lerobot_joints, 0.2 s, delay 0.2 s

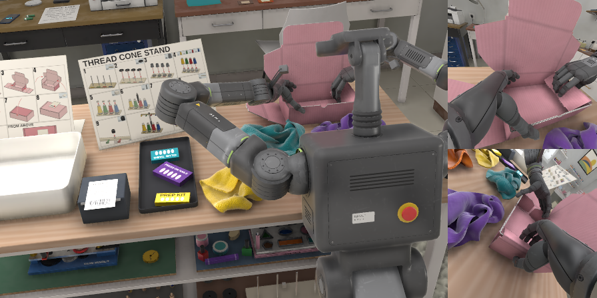R joints 110 37 -84 67 128 -75 -63, 624 -138 47, 1 14 -99, -1 99 14, 44, tips 15 19 124, 21 77 125, 4 78 125, -13 74 121, -28 73 109. L joints 130 43 -118 108 49 -18 117, 614 35 70, 7 -76 -64, -99 0 -11, 96, tips 16 24 117, 21 -117 118, 4 -117 118, -14 -118 115, -30 -119 91. Torso joints 103. Base. Camera -811 390 856, 83 -5 -56, -10 -99 -5
{"right_j1.pos": 110.3, "right_j2.pos": 36.7, "right_j3.pos": -83.6, "right_j4.pos": 66.7, "right_j5.pos": 128.3, "right_j6.pos": -75.3, "right_j7.pos": -62.7, "right_grip.pos": 45, "right_thumb_x.pos": 15.4, "right_thumb_y.pos": 18.6, "right_thumb_z.pos": 123.8, "right_index_x.pos": 21.0, "right_index_y.pos": 76.5, "right_index_z.pos": 125.0, "right_middle_x.pos": 4.0, "right_middle_y.pos": 77.9, "right_middle_z.pos": 124.9, "right_ring_x.pos": -12.7, "right_ring_y.pos": 74.0, "right_ring_z.pos": 121.4, "right_little_x.pos": -27.7, "right_little_y.pos": 73.2, "right_little_z.pos": 109.1, "left_j1.pos": 130.3, "left_j2.pos": 42.7, "left_j3.pos": -118.3, "left_j4.pos": 107.9, "left_j5.pos": 49.4, "left_j6.pos": -18.4, "left_j7.pos": 117.2, "left_grip.pos": 100, "left_thumb_x.pos": 15.7, "left_thumb_y.pos": 24.0, "left_thumb_z.pos": 116.6, "left_index_x.pos": 20.9, "left_index_y.pos": -116.8, "left_index_z.pos": 117.5, "left_middle_x.pos": 3.7, "left_middle_y.pos": -117.5, "left_middle_z.pos": 118.4, "left_ring_x.pos": -14.0, "left_ring_y.pos": -118.2, "left_ring_z.pos": 115.0, "left_little_x.pos": -29.7, "left_little_y.pos": -118.7, "left_little_z.pos": 90.6, "t1.pos": 103.4, "forward.pos": 0.0, "left.pos": 0.0, "turn_left.pos": 0.0}

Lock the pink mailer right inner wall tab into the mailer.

{"right_j1.pos": 108.9, "right_j2.pos": 35.8, "right_j3.pos": -83.6, "right_j4.pos": 63.7, "right_j5.pos": 128.3, "right_j6.pos": -77.4, "right_j7.pos": -65.8, "right_grip.pos": 29, "right_thumb_x.pos": 15.0, "right_thumb_y.pos": 22.4, "right_thumb_z.pos": 123.8, "right_index_x.pos": 21.1, "right_index_y.pos": 72.9, "right_index_z.pos": 124.9, "right_middle_x.pos": 3.9, "right_middle_y.pos": 73.1, "right_middle_z.pos": 125.1, "right_ring_x.pos": -12.7, "right_ring_y.pos": 72.6, "right_ring_z.pos": 121.0, "right_little_x.pos": -27.6, "right_little_y.pos": 73.0, "right_little_z.pos": 109.1, "left_j1.pos": 130.5, "left_j2.pos": 42.1, "left_j3.pos": -119.3, "left_j4.pos": 106.9, "left_j5.pos": 51.1, "left_j6.pos": -17.4, "left_j7.pos": 116.9, "left_grip.pos": 100, "left_thumb_x.pos": 13.7, "left_thumb_y.pos": 21.5, "left_thumb_z.pos": 117.5, "left_index_x.pos": 20.8, "left_index_y.pos": -116.9, "left_index_z.pos": 117.5, "left_middle_x.pos": 3.5, "left_middle_y.pos": -116.9, "left_middle_z.pos": 119.1, "left_ring_x.pos": -17.7, "left_ring_y.pos": -114.1, "left_ring_z.pos": 117.1, "left_little_x.pos": -26.5, "left_little_y.pos": -119.8, "left_little_z.pos": 88.6, "t1.pos": 102.0, "forward.pos": -0.1, "left.pos": 0.0, "turn_left.pos": 0.0}
